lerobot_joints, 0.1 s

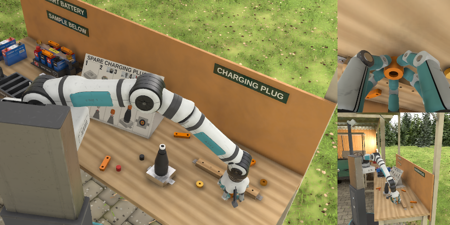R joints 93 71 61 20 47 -142, 87 -691 41, 25 -6 -97, 79 58 17, 28, tips 0 -21 146, 20 -6 146, 13 18 146, -14 19 146, -20 -7 146. Torso joints 831. Base. Camera -841 -476 1207, 76 5 -65, 11 -99 5
{"j1.pos": 93.0, "j2.pos": 71.1, "j3.pos": 60.6, "j4.pos": 20.3, "j5.pos": 47.3, "j6.pos": -142.0, "grip.pos": 18, "thumb_x.pos": 0.0, "thumb_y.pos": -20.5, "thumb_z.pos": 146.4, "index_x.pos": 20.4, "index_y.pos": -5.6, "index_z.pos": 145.9, "middle_x.pos": 12.6, "middle_y.pos": 17.8, "middle_z.pos": 146.1, "ring_x.pos": -13.8, "ring_y.pos": 18.9, "ring_z.pos": 145.8, "little_x.pos": -20.4, "little_y.pos": -7.0, "little_z.pos": 145.6, "t1.pos": 831.3, "forward.pos": 0.0, "left.pos": 0.0, "turn_left.pos": 0.0}

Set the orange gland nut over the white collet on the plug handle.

{"j1.pos": 92.6, "j2.pos": 63.2, "j3.pos": 71.4, "j4.pos": 21.2, "j5.pos": 44.9, "j6.pos": -144.4, "grip.pos": 8, "thumb_x.pos": 0.0, "thumb_y.pos": 1.0, "thumb_z.pos": 134.4, "index_x.pos": -7.4, "index_y.pos": 2.3, "index_z.pos": 127.5, "middle_x.pos": -4.6, "middle_y.pos": -6.2, "middle_z.pos": 127.5, "ring_x.pos": 3.1, "ring_y.pos": -4.7, "ring_z.pos": 128.4, "little_x.pos": 5.6, "little_y.pos": 2.0, "little_z.pos": 128.5, "t1.pos": 831.4, "forward.pos": 0.0, "left.pos": 0.0, "turn_left.pos": 0.0}
